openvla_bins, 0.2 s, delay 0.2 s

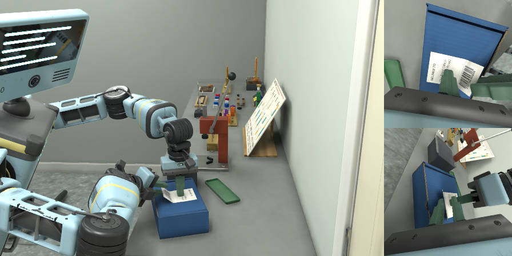R -96 191 1245, 57 18 80, 50 -85 -17, 18. L -38 206 1268, 2 94 33, -98 9 -19, 0. Base. Camera 687, -2 -95 -32

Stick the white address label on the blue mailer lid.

119 125 113 128 128 128 42 128 119 124 127 128 128 93 128 128 128
